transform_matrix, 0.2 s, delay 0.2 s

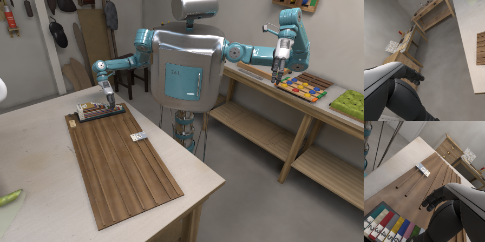R 128 -442 93, 0 0 -100, 74 68 0, 69, tips 15 5 125, 21 89 125, 4 89 126. L 315 411 510, 0 0 -100, -100 0 0, 96, tips 15 12 123, 21 -106 124, 4 -106 125. Base. Camera 1312 241 937, -79 -15 -59, -23 97 5
right matrix: -0.676 0.737 -0.002 0.128 0.737 0.676 -0.001 -0.442 0.001 -0.002 -1.000 0.093; gripper: 0.069; thumb: 0.015 0.005 0.125; index: 0.021 0.089 0.125; middle: 0.004 0.089 0.126
left matrix: 0.000 -1.000 -0.001 0.315 -1.000 0.000 -0.003 0.411 0.003 0.001 -1.000 0.510; gripper: 0.096; thumb: 0.015 0.012 0.123; index: 0.021 -0.106 0.124; middle: 0.004 -0.106 0.125
base: 0.000 0.000 0.000

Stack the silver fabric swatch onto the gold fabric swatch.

right matrix: -0.675 0.737 0.000 0.190 0.737 0.675 0.002 -0.362 0.001 0.001 -1.000 0.094; index: 0.021 0.088 0.125
left matrix: 0.000 -1.000 -0.001 0.314 -1.000 0.000 -0.003 0.411 0.003 0.001 -1.000 0.510
